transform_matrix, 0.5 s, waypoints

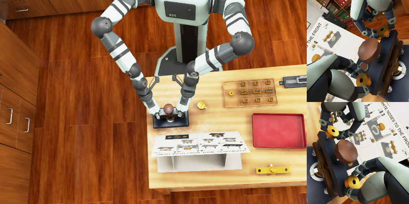R 565 -36 149, -1 0 -100, 76 65 -1, 23, tips 13 21 104, 20 57 105, 5 57 105, -8 34 48. L 531 83 150, 0 0 -100, -99 17 0, 22, tips 13 -22 104, 20 -56 105, 5 -57 105, -8 -34 48. Base. Camera 974 224 1637, -29 -18 -94, -23 97 -11
right matrix: -0.652 0.758 -0.010 0.565 0.758 0.652 -0.004 -0.036 0.003 -0.011 -1.000 0.149; gripper: 0.023; thumb: 0.013 0.021 0.104; index: 0.020 0.057 0.105; middle: 0.005 0.057 0.105; ring: -0.008 0.034 0.048
left matrix: -0.169 -0.986 0.001 0.531 -0.986 0.169 -0.005 0.083 0.005 -0.002 -1.000 0.150; gripper: 0.022; thumb: 0.013 -0.022 0.104; index: 0.020 -0.056 0.105; middle: 0.005 -0.057 0.105; ring: -0.008 -0.034 0.048
base: 0.000 0.000 0.000

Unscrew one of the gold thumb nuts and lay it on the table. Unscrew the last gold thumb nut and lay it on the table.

right matrix: -0.552 0.834 -0.011 0.545 0.834 0.552 -0.001 -0.046 0.005 -0.010 -1.000 0.166; gripper: 0.008; thumb: 0.013 0.032 0.101; index: 0.019 0.052 0.104; middle: 0.005 0.052 0.103; ring: -0.008 0.035 0.047
left matrix: -0.056 -0.998 0.005 0.527 -0.998 0.056 0.000 0.105 0.000 -0.005 -1.000 0.168; gripper: 0.007; thumb: 0.014 -0.036 0.100; index: 0.019 -0.051 0.104; middle: 0.005 -0.051 0.103; ring: -0.008 -0.036 0.047
